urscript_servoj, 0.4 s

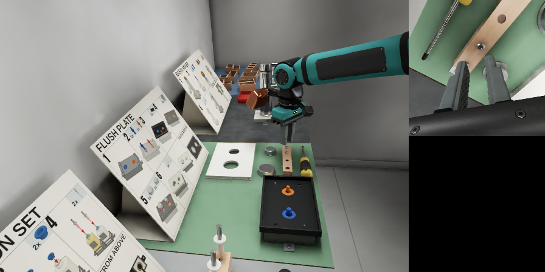R joints 61 15 92 1 71 0, 423 -651 64, 4 -2 -100, 88 48 2, 20. Camera 772 186 552, -8 -89 -45, -98 15 -10
servoj([1.0699, 0.2567, 1.6031, 0.0242, 1.2407, -0.0063])
rq_move(208)

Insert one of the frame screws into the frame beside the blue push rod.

servoj([1.0883, 0.3000, 1.5677, 0.0068, 1.2693, 0.0593])
